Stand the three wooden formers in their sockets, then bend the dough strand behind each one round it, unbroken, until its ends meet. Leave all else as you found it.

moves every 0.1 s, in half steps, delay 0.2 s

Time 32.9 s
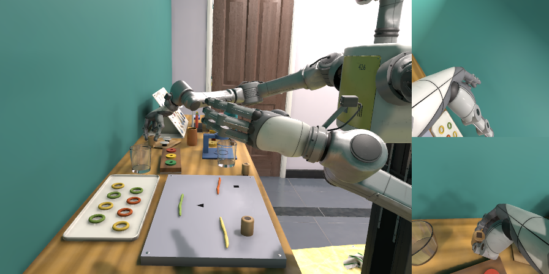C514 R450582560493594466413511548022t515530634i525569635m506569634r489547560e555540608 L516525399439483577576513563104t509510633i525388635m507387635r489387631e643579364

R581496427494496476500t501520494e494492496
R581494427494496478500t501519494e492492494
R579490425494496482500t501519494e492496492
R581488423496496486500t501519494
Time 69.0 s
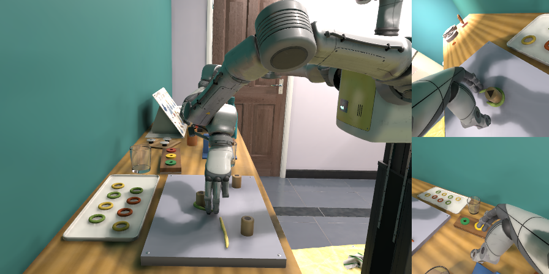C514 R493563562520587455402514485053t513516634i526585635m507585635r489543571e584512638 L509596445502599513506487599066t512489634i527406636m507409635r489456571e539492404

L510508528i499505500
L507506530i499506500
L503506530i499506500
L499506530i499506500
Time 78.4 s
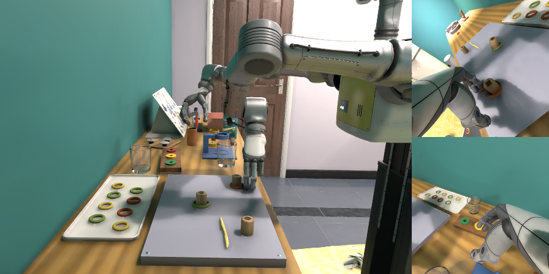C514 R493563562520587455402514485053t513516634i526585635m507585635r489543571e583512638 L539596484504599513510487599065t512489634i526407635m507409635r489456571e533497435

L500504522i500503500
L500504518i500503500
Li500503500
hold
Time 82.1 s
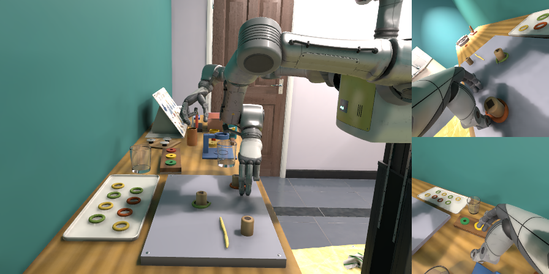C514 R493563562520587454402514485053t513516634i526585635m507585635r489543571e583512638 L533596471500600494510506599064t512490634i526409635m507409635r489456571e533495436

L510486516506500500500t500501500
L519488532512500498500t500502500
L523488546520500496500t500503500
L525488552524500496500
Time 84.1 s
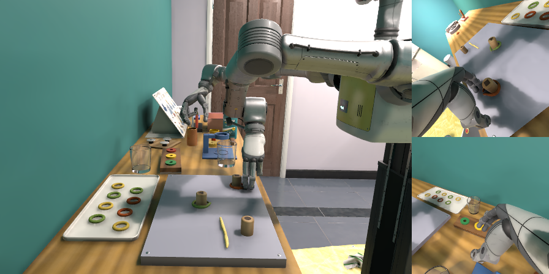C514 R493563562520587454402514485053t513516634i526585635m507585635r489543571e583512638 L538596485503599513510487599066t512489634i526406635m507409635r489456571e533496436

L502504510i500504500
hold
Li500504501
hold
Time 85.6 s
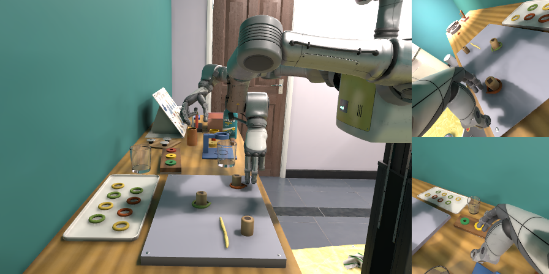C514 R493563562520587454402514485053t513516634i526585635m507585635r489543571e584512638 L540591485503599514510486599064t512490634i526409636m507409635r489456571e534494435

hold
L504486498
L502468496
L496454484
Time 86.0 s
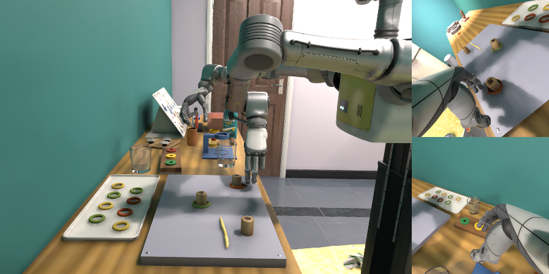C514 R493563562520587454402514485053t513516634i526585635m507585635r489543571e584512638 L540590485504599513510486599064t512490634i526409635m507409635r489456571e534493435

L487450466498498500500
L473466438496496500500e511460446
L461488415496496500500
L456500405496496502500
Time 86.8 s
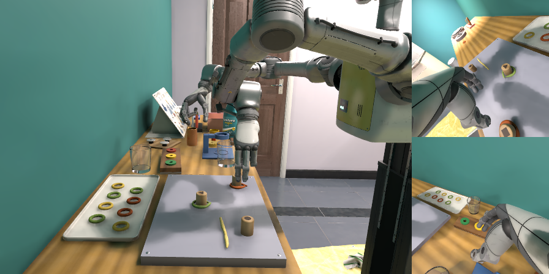C514 R493563562520587454402514485053t513516634i526585635m507585635r489543571e584512638 L526581457502600509506491599064t512490634i526409635m507409635r489456571e539482410

L460506403494496502500
L460506405492494502500
L460506405492494502500e523494454
L460510405494496502500e521496462
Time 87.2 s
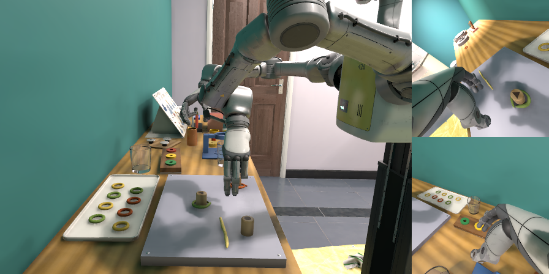C514 R493563562520587454402514485053t513516634i526585635m507585635r489543571e584512638 L517582436501600505502495600064t512490634i526409635m507409635r489456571e544482396

L462516409494496502500
L471530424
L479544446496498502500
L487544470
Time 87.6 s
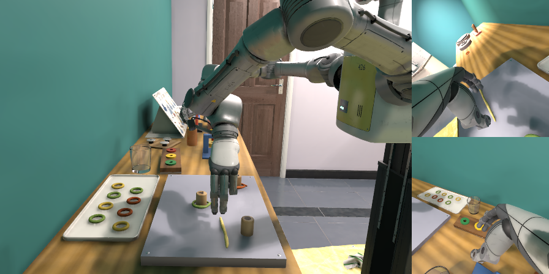C514 R493563562520587455402514485053t513516634i526585635m507585635r489543571e584512638 L509586416501600501500499600064t512490634i526409635m507409635r489456571e548483388

L496534488
L500518496
hold
L502502500
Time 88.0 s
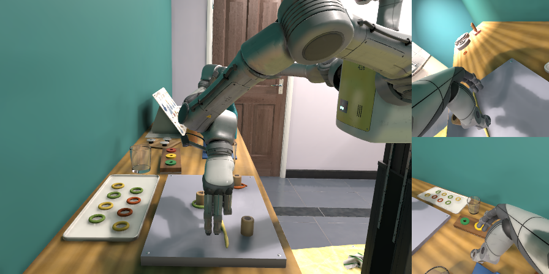C514 R493563562520587455402514485053t513516634i526585635m507585635r489543571e584512638 L507593412500600500499500600064t512490634i526409635m507409635r489456571e547488387

hold
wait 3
L504500502
hold
hold
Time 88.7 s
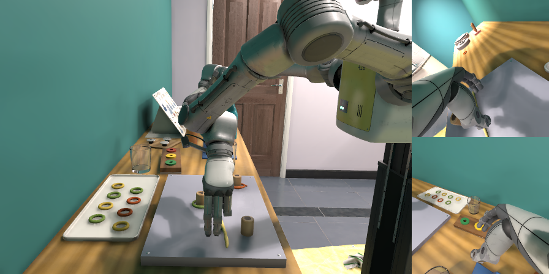C514 R493563562520587455402514485053t513516634i526585635m507585635r489543571e584512638 L507593412500600500499500600064t512490634i526409635m507409635r489456571e547488387

hold
L500510500
L500518500
L502522498
L506520498
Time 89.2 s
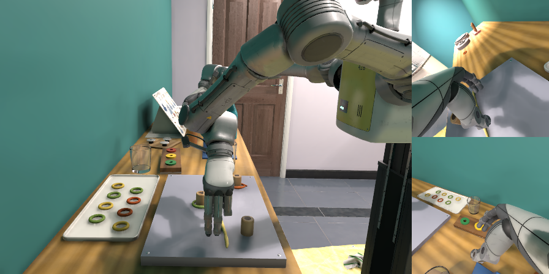C514 R493563562520587455402514485053t513516634i526585635m507585635r489543571e584512638 L507594412500600500499500600064t512490634i526409635m507409635r489456571e547489388

L514514500
L522508502
L528506502500502500500m499499501
L530506499500506500500
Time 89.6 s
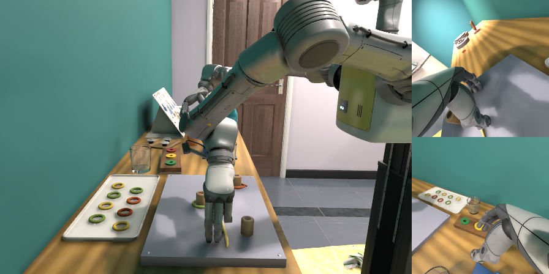C514 R493563562520587455402514485053t513516634i526585635m507585635r489543571e584512638 L508597412500600500499500600064t512490634i526409635m507409635r489456571e547491388

L532506497500508500500
L534506499500508500500
L532506499500510498500
L532506499500510498500
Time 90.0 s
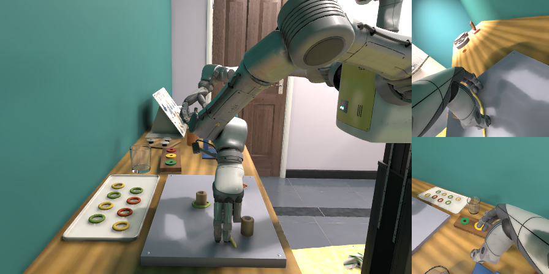C514 R493563562520587454402514485053t513516634i526585635m507585635r489543571e584512638 L514597413499600499503501600065t512490634i526409635m507409635r489456571e548489386

L532506499500508500500
L530506497500506500500
L528506498
L526506498t500499501
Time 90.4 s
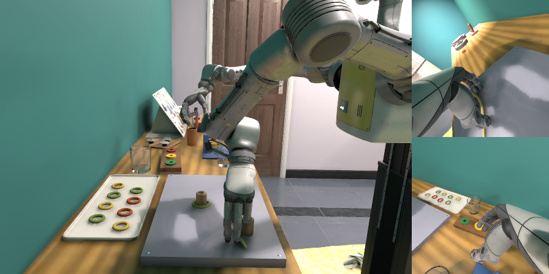C514 R493563562520587454402514485053t513516634i526585635m507585635r489543571e584512638 L520597413499600499510501600065t512490634i526409635m507409635r489456571e549488384

L526506498
L526506498
L526508498
L524508500
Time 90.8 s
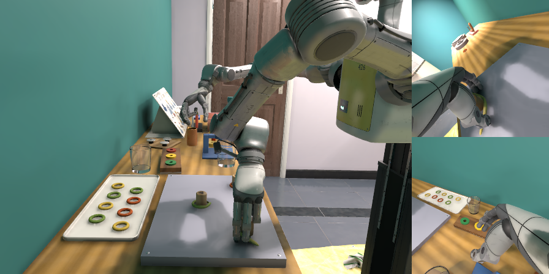C514 R493563562520587454402514485053t513516634i526585635m507585635r489543571e583512638 L525597413500600499511501599064t512489634i526409635m507408635r489456571e550488383

L524506500498502500500t500501500e496498508
L522506498496502500500
L520504494492500500500t500501499
L516504486490500498500
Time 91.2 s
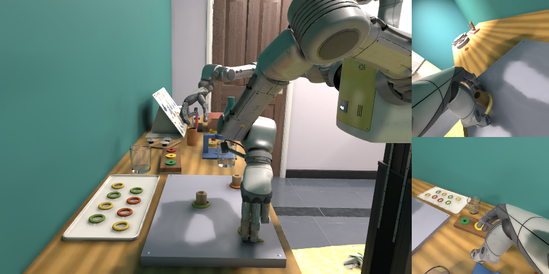C514 R493563562520587455402514485053t513516634i526585635m507585635r489543571e583512638 L529597412499600499511501599064t512489634i526409635m506408636r489456571e551487383

L514504478
L512504472496500500500
L509504470496500500500t500497500
L505504470
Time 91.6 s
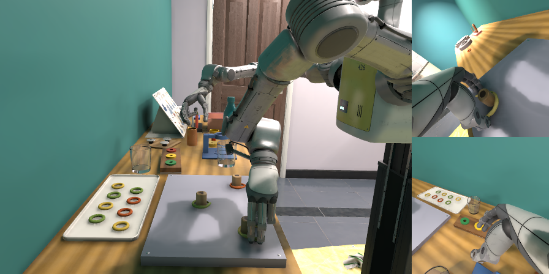C514 R493563562520587454402514485053t513516634i526585635m507585635r489543571e583512638 L532597409500600495511505599067t512492633i526409635m506408636r489456571e551487382

L502504472t501496501
L500504474
Lt501495501
L502506492
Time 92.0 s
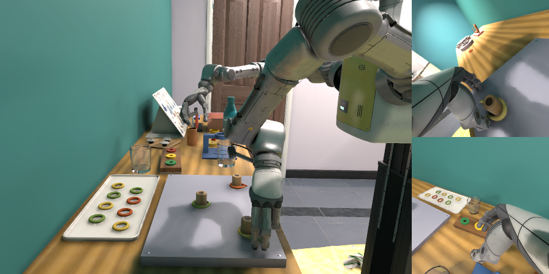C514 R493563562520587454402514485053t513516634i526585635m507585635r489543571e584512638 L533596404500600494511506599067t512492634i526409635m506408636r489456571e554486378

Lt501494500
hold
hold
L502498498t501494500
L504490500
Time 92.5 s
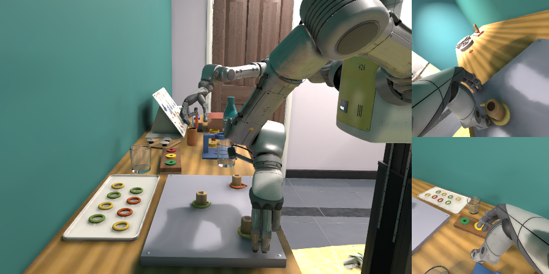C514 R493563562520587454402514485053t513516634i526585635m507585635r489543571e583512638 L533596402500600494511506599066t512490634i526409635m506408636r489456571e555486378

L506490508504500500500t500500499
L508494516512500498500t499503500
L510496522518500496500t499504500
L512498526522500494500
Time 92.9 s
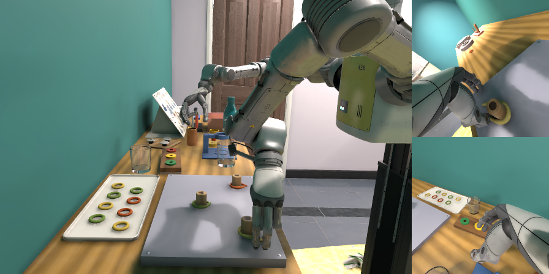C514 R493563562520587455402514485053t513516634i526585635m507585635r489543571e583512638 L533595404501600498511502599062t512487634i526409635m506408636r489456571e556484376

L512508522520500496500
L510514516516500498500
L512512518
L514506522
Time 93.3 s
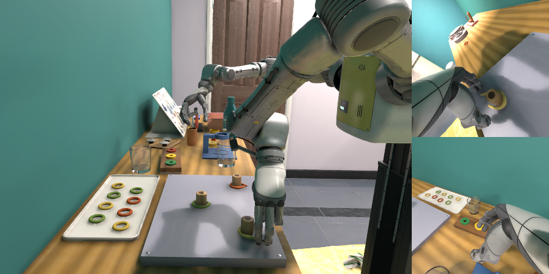C514 R493563562520587455402514485053t513516634i526585635m507585635r489543571e584512638 L536596410504599512511488599065t512489634i526409635m506408636r489456571e559485372

L516506526
L514506528m501501500e482500520
L510506528
L506506528i499502501
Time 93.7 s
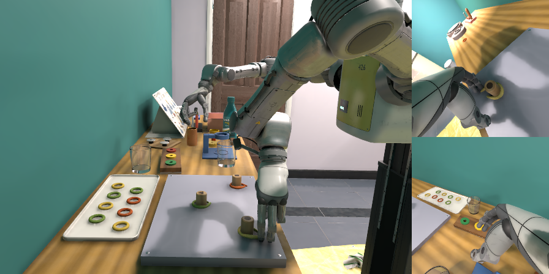C514 R493563562520587455402514485053t513516634i526585635m507585635r489543571e583512638 L538596415504599512511487599065t512489634i526408635m507408635r489456571e557485375

L502506528
L498506528i499506501
L496506524i500506500
L496506518i500506500
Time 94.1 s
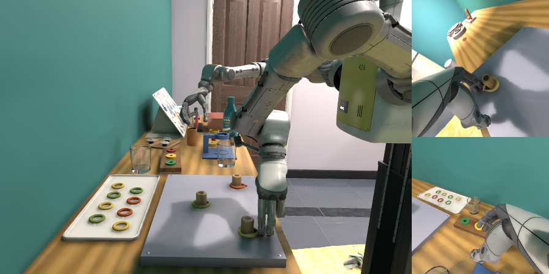C514 R493563562520587455402514485053t513516634i526585635m507585635r489543571e583512638 L538596421504599512511488599066t512489634i525406636m507409635r489456571e553486380

L500506510
L502506504i501504500
hold
hold
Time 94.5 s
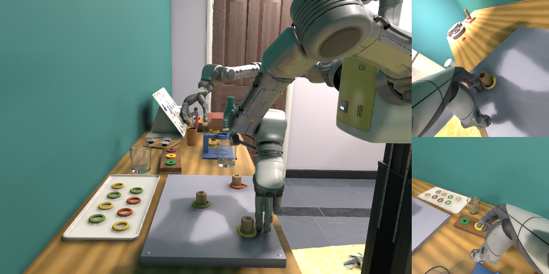C514 R493563562520587455402514485053t513516634i526585635m507585635r489543571e583512638 L538596423504599512511487599064t512489634i525410635m507409635r489456571e551486382

hold
L502504500i501503500
L502496500
L502488496i501502500
L504486486i500498500
L508488476i499497500
L508490474
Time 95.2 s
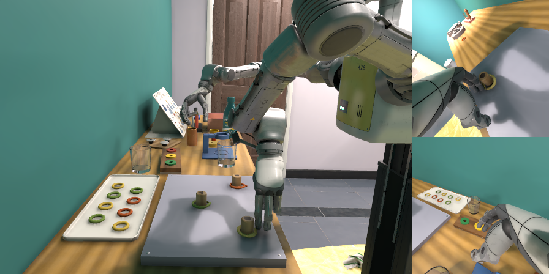C514 R493563562520587454402514485053t513516634i526585635m507585635r489543571e584512638 L538594423504599513511487599063t512489634i526412635m507409635r489456571e553485380

L508492478
L506496488i500499500
hold
hold
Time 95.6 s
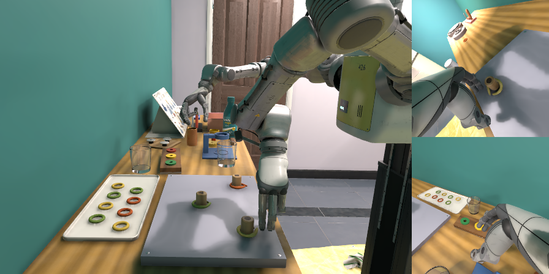C514 R493563562520587455402514485053t513516634i526585635m507585635r489543571e584512638 L539592418504599513511486598064t512489634i525409635m507409635r489456571e557483376

L494504494496500502500
L486506488490500504500
L476508482484500506500
L464512479480500506500
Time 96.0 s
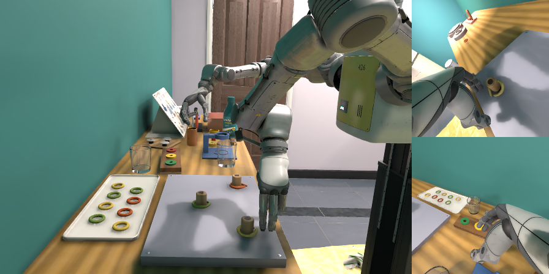C514 R493563562520587455402514485053t513516634i526585635m507585635r489543571e583512638 L538592417503599511511489599064t512489634i525409635m507409635r489456571e556483377

L448512485480500504500e467506545
L440512495484500502500
L458516499490500502500
L484520494494502502500
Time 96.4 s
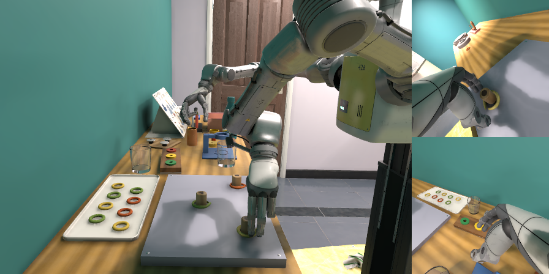C514 R493563562520587455402514485053t513516634i526585635m507585635r489543571e583512638 L528594413500600497511503599064t512489634i525409635m507409635r489456571e549485385

L502514488
L512506486
L514504488
L514504492
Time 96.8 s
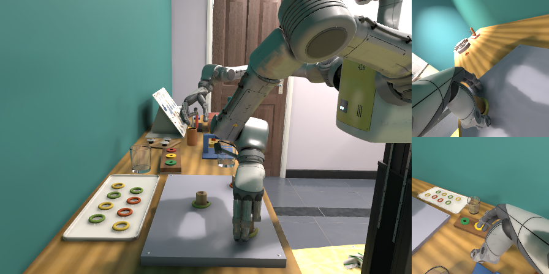C514 R493563562520587455402514485053t513516634i526585635m507585635r489543571e584512638 L524596411499600494512506599065t512490634i525409635m507409635r489456571e549487386

L512504494t500499500
L510504494t500498500
L508504494
hold
